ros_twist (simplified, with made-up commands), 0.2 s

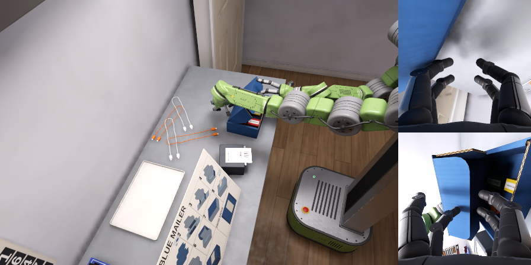R 550 -10 160, 94 8 -33, -33 -2 -95, 97, tips 18 -79 145, 18 34 147, -18 33 147, -18 -17 150. L 734 28 65, 19 -48 -86, 78 61 -17, 40, tips 19 28 147, 18 -28 147, -18 -28 146, -18 28 146. Base. Camera 357 877 1036, 34 -51 -79, -89 -44 -9

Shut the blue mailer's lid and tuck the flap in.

right_twist: {linear: {x: 0.000, y: 0.005, z: -0.005}, angular: {x: -0.10, y: 1.16, z: 0.03}}
right_gripper: {position: 0.104}
right_thumb: {thumb_x: 0.000, thumb_y: -0.021, thumb_z: -0.011}
right_index: {index_x: 0.000, index_y: 0.000, index_z: 0.000}
right_middle: {middle_x: 0.000, middle_y: 0.000, middle_z: 0.000}
right_ring: {ring_x: 0.000, ring_y: 0.000, ring_z: 0.000}
left_twist: {linear: {x: 0.000, y: 0.000, z: 0.000}, angular: {x: 0.00, y: 0.00, z: 0.00}}
left_gripper: {position: 0.044}
left_thumb: {thumb_x: 0.000, thumb_y: 0.000, thumb_z: 0.000}
left_index: {index_x: 0.000, index_y: 0.000, index_z: 0.000}
left_middle: {middle_x: 0.000, middle_y: 0.000, middle_z: 0.000}
left_ring: {ring_x: 0.000, ring_y: 0.000, ring_z: 0.000}
cmd_vel: {linear: {x: 0.000, y: 0.000}, angular: {z: 0.00}}
